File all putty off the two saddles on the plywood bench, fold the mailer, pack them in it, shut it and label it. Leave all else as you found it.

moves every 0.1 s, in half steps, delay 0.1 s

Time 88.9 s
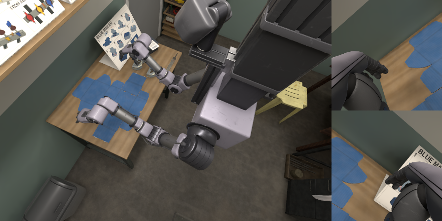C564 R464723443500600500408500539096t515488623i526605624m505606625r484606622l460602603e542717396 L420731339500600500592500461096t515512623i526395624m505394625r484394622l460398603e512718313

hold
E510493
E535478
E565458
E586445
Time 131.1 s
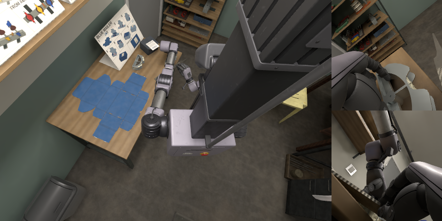C564 R556775481434507575491400501000t516539624i521553625m505554625r489553621l471550609e610765375 L538771502500600500460500408052t514502625i524413627m505456573r489460565l473462558e523719401

R492500498500498500500 L492508496 B501504494
R488500496500496500500 L488508494502496498500 B502506491
R486498496500496500500 L482510494502494498500 B502507488
R482498494500494502500 L478508492504494498500 B503509485
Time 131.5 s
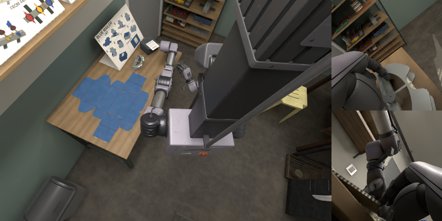C564 R556775481434507575490400501000t516539624i521553625m505554625r489553621l471550609e609765375 L538771503500600500460500408052t515502625i524412627m505456573r489460565l473462558e523723401

R482500492500492502500 L474508488502492500500 B503510483
R480498494500492500500 L472508488502492498500 B503511481
R478498495500492500500 L470508487502492498500 B503512480
R476500493500492500500 L469508485502490500500 B504513479
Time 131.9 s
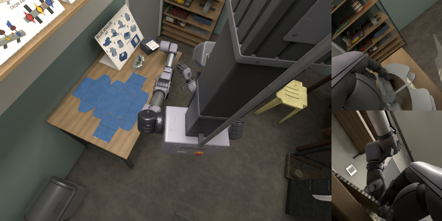C564 R556775480434507575490400501000t516539624i521553625m505554625r489553621l471550609e607764375 L538771503501600500460501408052t515502625i524412627m505456573r489460565l473462558e522731401

R476500493500492500500 L467508486502490500500 B504513477
R475500492500490502500 L467508484502490498500 B504513477
R477498492500490502500 L470508485502492498500 B504513479
R479498494500492500500 L472510487502492500500 B504513480
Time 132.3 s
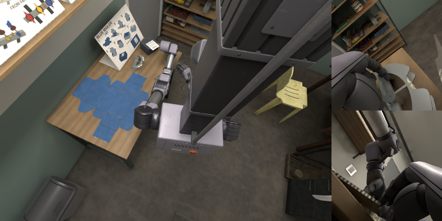C564 R556775480434507575491400501000t516539624i521553625m505554625r489553621l471550609e603762375 L538771503501600500460501408052t515501625i524412627m505456573r489460565l473462558e520738402

R479500495498494500500 L472508487502492500500 B503511481
R481500493498494500500 L474508487502492500500 B503510482
R485500492500494500500 L478508489502494500500 B503509484
R487500496500494500500 L482510491502494498500 B502508487
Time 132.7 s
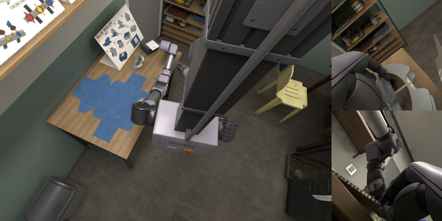C564 R556775480435507575490400501000t516539624i521553625m505554625r489553621l471550609e600761375 L538771503500600500460500408052t515501625i524412627m505456573r489460565l473462558e518743404

R489498498 L486508492 B502506490
R493498497500498502500 L491508494502498500500 B501504493
R498500498500498502500 L495508497 B501502496
hold
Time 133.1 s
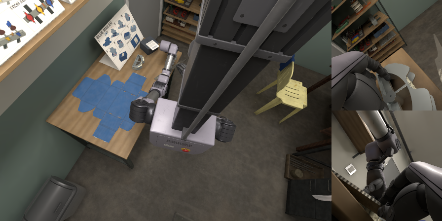C564 R556775481435507576491400501000t516539624i521553625m505554625r489553621l471550609e599760375 L538771503500600500460500408052t515502625i524412627m505456573r489460565l473462558e517745405

hold
hold
hold
R500498500 L500498500500500500500
Re495522487 Le500506502
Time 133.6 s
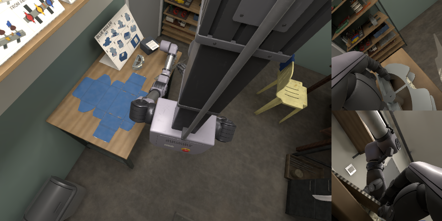C564 R556775481435507575491400501000t516539624i521553625m505554625r489553621l471550609e599760376 L538771503500600500460500408052t515502625i524412627m505456573r489460565l473462558e517745405

R500498500e492538479 Le502516502
Re491544477 L500500500e503520504
R500498500e492538483 Le503518504
R500500500e493530487 Le500516502
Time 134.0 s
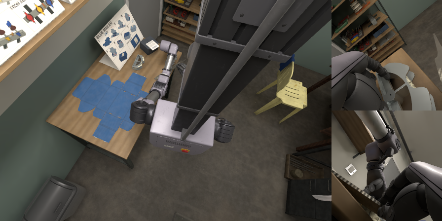C564 R556775481435507575491400501000t516539624i521553625m505554625r489553621l471550609e598766373 L538771503500600500460500408051t515500626i524410627m505456573r489460565l473462558e518747406

hold
hold
hold
hold
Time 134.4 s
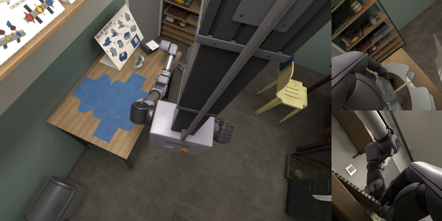C564 R556775481435507575491400501000t516539624i521553625m505554625r489553621l471550609e597770371 L538771503500600500460500408051t515500626i524410627m505456573r489460565l473462558e518749406

L504506499504490499500
L507510496504482499500
L509510494504478497500
L513510493504476497500
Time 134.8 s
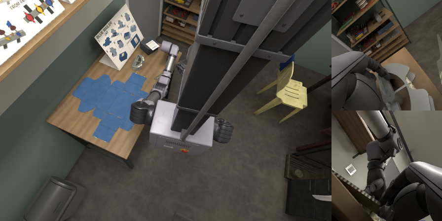C564 R556775481435507575491400501000t516539624i521553625m505554625r489553621l471550609e597770371 L538771503500600501468501405051t512500625i524411627m505456573r489460565l473462558e519750405

L513510491502476500500
L513510491502476500500
L513510493504476497500
L513510493504476497500
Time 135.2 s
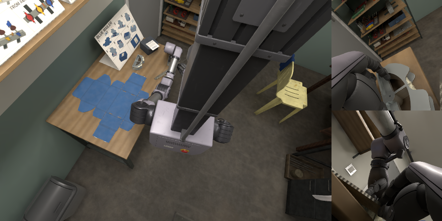C564 R556775481435507575491400501000t516539624i521553625m505554625r489553621l471550609e597770371 L540771502500600501484501401051t512500625i524412627m505456573r489460565l473462558e523750403

L514510491502476500500
L516510491502474500500
L514510491504474499500
L513510491504474499500
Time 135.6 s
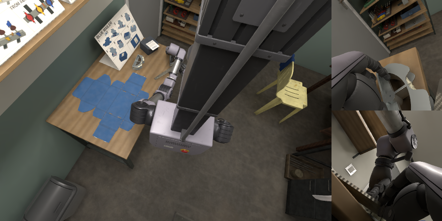C564 R556775481435507575491400501000t516539624i521553625m505554625r489553621l471550609e597770371 L542771501500600501503501400051t513500625i524411627m505456573r489460565l473462558e527749401

L509510492
Rt506536481i498479489r500494497 L507510494502494502500
hold
hold
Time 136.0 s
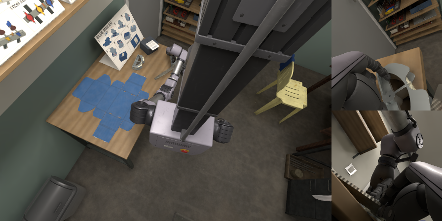C564 R556775481435507575491400501000t516539624i521553625m505554625r489553621l471550609e597770371 L543771500500600501512501401051t512500625i524411627m505456573r489460565l473462558e529749400

L509510496504504499500
L513510493504508499500
L517510492502510500500
L517512492502512500500
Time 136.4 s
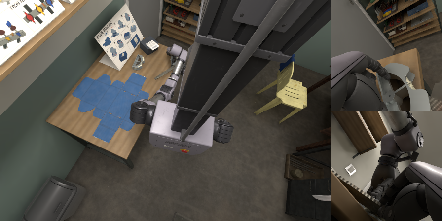C564 R556775481435507575491400501000t515539624i521553625m505554625r489553621l471550609e597770371 L545771500500600501507501400051t512500626i524411627m505456573r489460565l473462558e529749400

R493500497 L511514494
R487498497 L507518494
R492498502
R502498510
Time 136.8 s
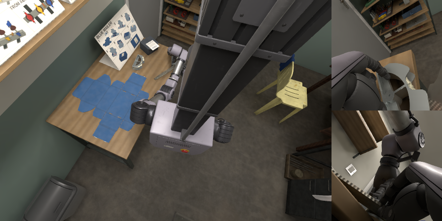C564 R555775480435507576491400501000t515539624i521553625m505553625r489553621l471550609e596771370 L546771499500600501503501400050t511499626i524410627m505456573r489460565l473462558e529749400

R509498516
R507498515
R492498502
R477496486
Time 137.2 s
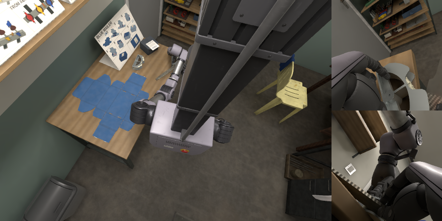C564 R557776482435507575491400501000t515539624i521553625m505553625r489553621l471550609e598768373 L546771499500600501503501400050t511498626i524410627m505456573r489460565l473462558e529749400

R467498478
R467498478
R489498496
R511498516t506536480r500495498
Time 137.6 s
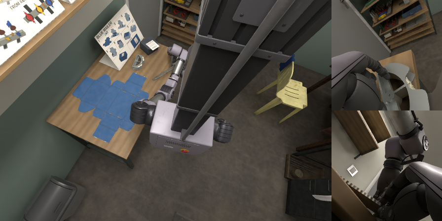C564 R552775478435507575491400501000t515539624i521553625m505553625r489553621l471550609e594773367 L546771499500600501503501400050t511498626i524410627m505456573r489460565l473462558e529749400

R526496527
R524496528
R502496510
R479498488
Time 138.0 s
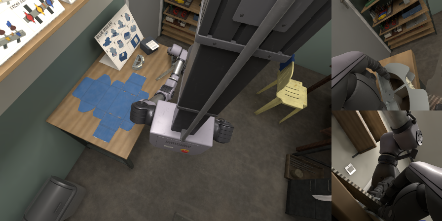C564 R557775482435507575491400501000t515539624i521553625m505554625r489554621l471550609e598768373 L546771500500600501503501400050t511498626i524409627m505456573r489460565l473462558e529749400

R467498476
R467498476
R489498496
R513500516
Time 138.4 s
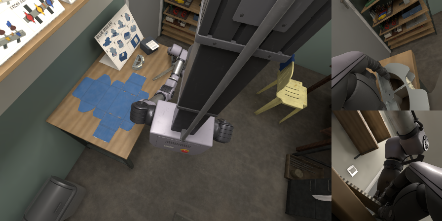C564 R552775478435507575491400501000t515539624i521553625m505553625r489553621l471550609e593773367 L546771500500600501503501400050t511498626i524409627m505456573r489460565l473462558e529749400

R526498527
R524496528
R502496508
R479498488
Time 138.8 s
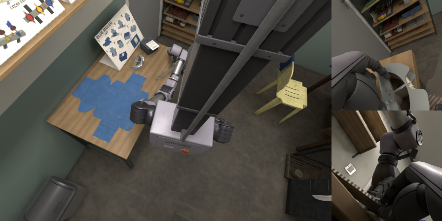C564 R557775482435507575491400501000t515539624i521553625m505554625r489554621l471550609e598769373 L546771500500600501503501400050t511498626i524409627m505456573r489460565l473462558e529749400

R466500474
R469500476
R489498496
R513498516
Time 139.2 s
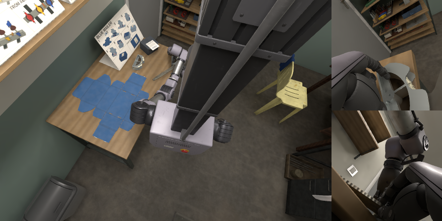C564 R552775478435507575491400501000t515539624i521553625m505553625r489553621l471550609e593773367 L546771500500600501503501400050t511498626i524409627m505456573r489460565l473462558e529749400

R526498527 L505520493
R524498526
R502496508
R482496489
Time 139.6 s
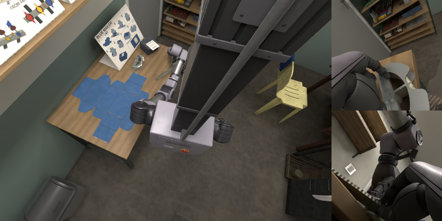C564 R557775482435507575491400501000t515539624i521553625m505553625r489554621l471550609e598769373 L546771500500600501503501400050t511498626i525409627m505456573r489460565l473462558e529749400

R479498486
hold
hold
hold
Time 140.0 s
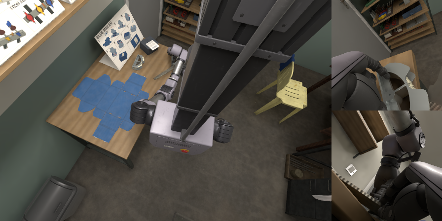C564 R555775480435507576491400501000t515539624i521553625m505553625r489553621l471550609e596771370 L546771500500600501503501400050t511498626i525409627m505456573r489460565l473462558e529749400

R501498506
R506498511
R511498516
R509498514
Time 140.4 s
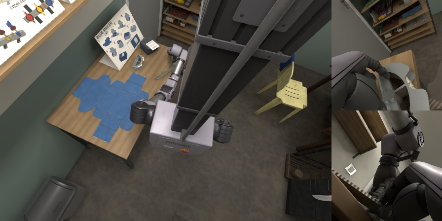C564 R556775481435507575491400501000t515539624i521553625m505554625r489554621l471550609e597770371 L546771499500600501503501400050t511497626i525408627m505456573r489460565l473462558e529749400

R494498501
R476498484
R466498474
R467498476
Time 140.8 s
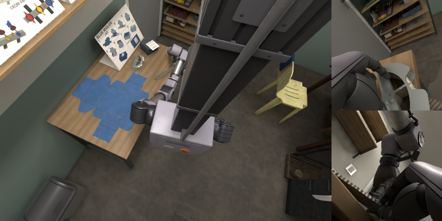C564 R555775480435507575491400501000t515539624i521553625m505553625r489554621l471550609e596770371 L546771500500600501503501400050t511498626i525409627m505456573r489460565l473462558e529749400

R489498496
R513498516t508536481i498478489
R526498527
R524498526
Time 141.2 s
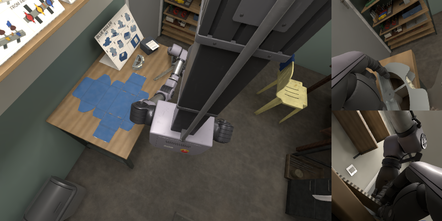C564 R554775480435507576491400501000t516539624i521553625m505553625r489554621l471550609e595772369 L546771499500600501503501400050t511497626i525408627m505456573r489460565l473462558e529749400

R502498508
R479498486
R466498474
R469498476
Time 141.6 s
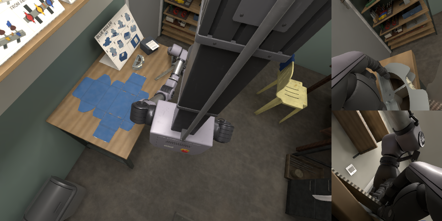C564 R555775480435507575491400501000t516539624i521553625m505553625r489554621l471550609e596770371 L546771500500600501503501400050t511498626i525409627m505456573r489460565l473462558e529749400

R491498496
R513500516
R526498527
R524498526
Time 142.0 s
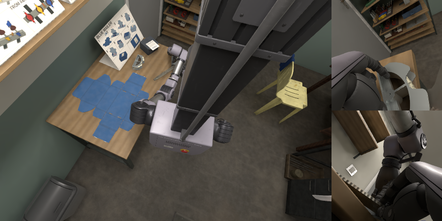C564 R554776480435507575491400501000t516539624i521553625m505553625r489553621l471550609e595771369 L546771499500600501503501400050t511497626i525408627m505456573r489460565l473462558e529749400

R501498506
R479498486
R467498476
R469498478
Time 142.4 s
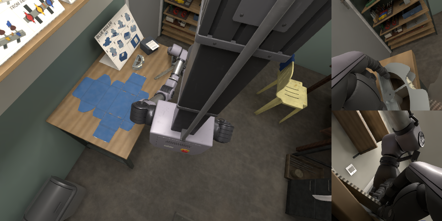C564 R554775480435507575491400501000t516539624i521553625m505553625r489553621l471550609e596770371 L546771500500600501503501400050t511498626i525408627m505456573r489460565l473462558e529749400

R491498496
R515498515t506536480i498478488r500496498 L505520493
R528498525
R523498524
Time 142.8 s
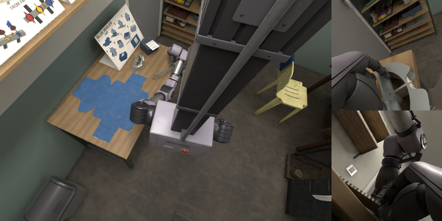C564 R555775480435507576491400501000t516539624i521553625m505553625r489553621l471550609e595771369 L546771500500600501503501400050t511497626i525408627m505456573r489460565l473462558e529749400

R501498506
R482498489
R479498488
R489498494
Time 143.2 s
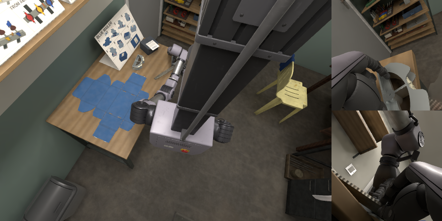C564 R555775481435507575491400501000t515539624i521553625m505553625r489554621l471550609e596770371 L546771500500600501503501400050t511498626i525408627m505456573r489460565l473462558e529749400

hold
hold
R502498502 L505516493
R509498502 L503512493502502500500
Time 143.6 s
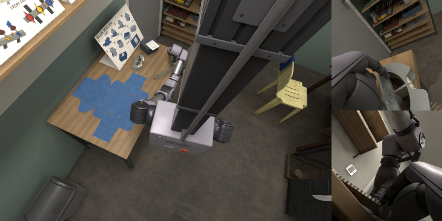C564 R555775480435507576491400501000t515539624i521553625m505553625r489554621l471550609e596771370 L546771500500600501503501400050t511498626i525408627m505456573r489460565l473462558e529749400

R509498502r500497499 L493512495502510500500
L483512497504516499500
L486512493502518502500
L494512489502516502500
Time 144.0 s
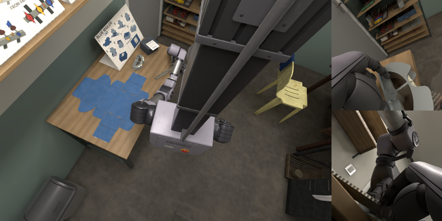C564 R556775481435507575491400501000t515539624i521553625m505554625r489554621l471550609e597770371 L544771500501600502495502400052t518499626i525408627m505456573r489460565l473462558e528750400

L496512493502510502500
L497512495
hold
hold
hold
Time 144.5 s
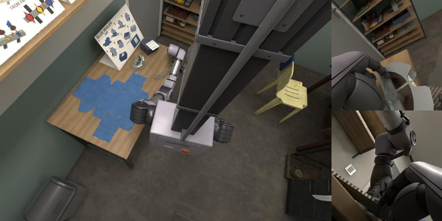C564 R556775481435507575491400501000t515539624i521553625m505554625r489554621l471550609e597770371 L544771499500600502489502401052t518499626i525408627m505456573r489460565l473462558e527751400

hold
R497502496
hold
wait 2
L496512493500510500500
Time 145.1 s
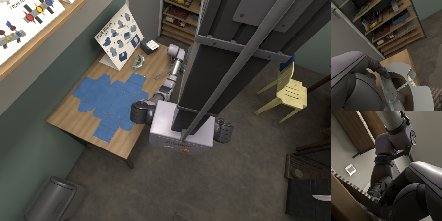C564 R556775481435507575491400501000t515539624i521553625m505554625r489554621l471550609e597770371 L544771499500600502489502401052t518499626i525408627m505456573r489460565l473462558e527751400

L498512490502518500500
L498512488502518500500
R498500498 L498514488500518500500
R489500498 L498516490
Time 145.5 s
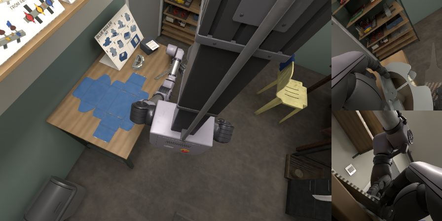C564 R556775481435507575491400501000t515539624i521553625m505554625r489554621l471550609e597770371 L544771498501600502479502402051t518498626i525407626m505456573r489460565l473462558e526752400

R483500497 L498520492
R492500502
R500500510
R507498515 L499520494502502502500
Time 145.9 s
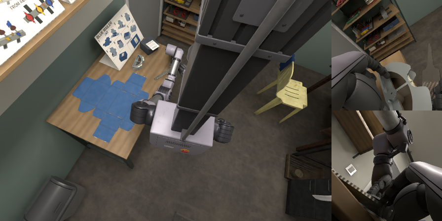C564 R555775481435507575491400501000t515539624i521553625m505554625r489554621l471550609e596770370 L544771497501600501476502403051t516498626i525407626m505456573r489460565l473462558e525753400

R507498515
R492498500
R476498484
R464498475
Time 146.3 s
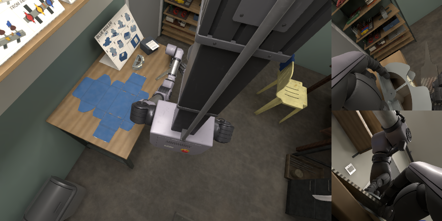C564 R556775482435507575491400501000t515539624i521553625m505554625r489554621l471550609e597769372 L544771498501600502476502403051t516499626i525408627m505456573r489460565l473462558e525753400

R467498476
R489498496
R513498516 L498520492502502500500
R526498527
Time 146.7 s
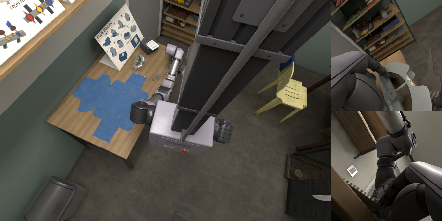C564 R553776479435507575491400501000t515539624i521553625m505553625r489554621l471550609e593773368 L544771498501600501476501403051t517498626i525407627m505456573r489460565l473462558e525752400

R522498526
R499498506
R477498486
R466500474
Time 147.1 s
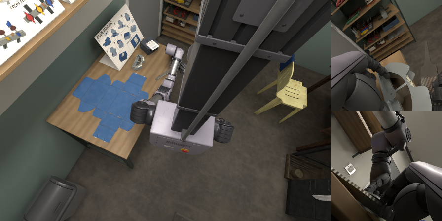C564 R556775482435507575491400501000t515539624i521553625m505554625r489554621l471550609e597769372 L544771498501600501476502403051t516498626i525408627m505456573r489460565l473462558e525753400

R467500476
R489498494
R511498516
R524498528
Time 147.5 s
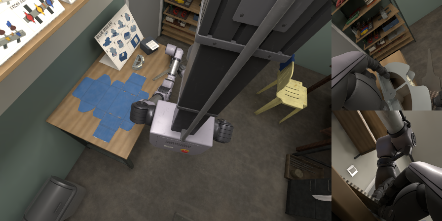C564 R553776479435507575491400501000t515539624i521553625m505554625r489554621l471550609e593773367 L544771497501600501475501403050t516498626i525407627m505456573r489460565l473462558e525752400

R524498526
R501498506
R479498488
R476498484
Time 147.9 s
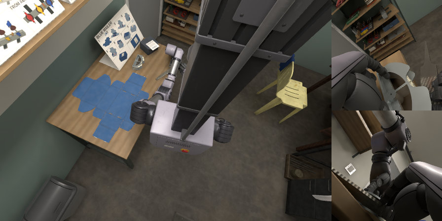C564 R556775482435507575491400501000t515539624i521553625m505554625r489554621l471550609e597769373 L544771498501600501475502403051t516499626i525408627m505456573r489460565l473462558e525753400

hold
R494498499
hold
hold
R499498506
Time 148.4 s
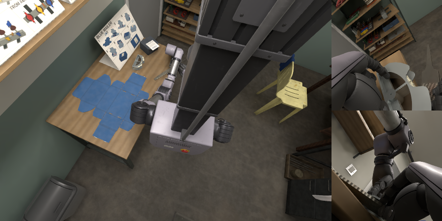C564 R555775480435507576491400501000t515539624i521553625m505554625r489554621l471550609e595771370 L544771498501600501475501403051t516498626i525408627m505456573r489460565l473462558e525753400

R506498511
R511498514
R509498513
R492498500
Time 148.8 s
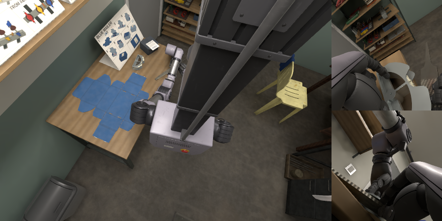C564 R556775482435507575491400501000t515539624i521553625m505554625r489554621l471550609e597769372 L544771497501600501475501403050t516498626i525408627m505456573r489460565l473462558e525753400

R476498484
R466500474
R466500474
R489498494
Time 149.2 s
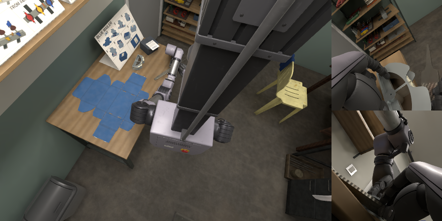C564 R554775480435507575491400501000t515539624i521553625m505553625r489554621l471550609e595772369 L544771498501600501475502403051t516498626i525408627m505456573r489460565l473462558e525753400

R511498516
R526498527
R523498524
R501498506
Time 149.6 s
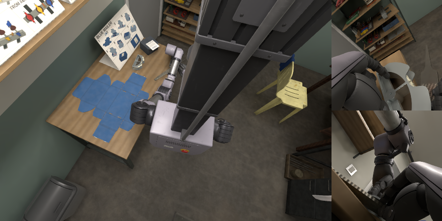C564 R555776481435507575491400501000t515539624i521553625m505554625r489554621l471550609e596770371 L544771497501600501475501403050t516498626i525408627m505456573r489460565l473462558e525752400

R478500484
R466500474
R469500476
R489498494
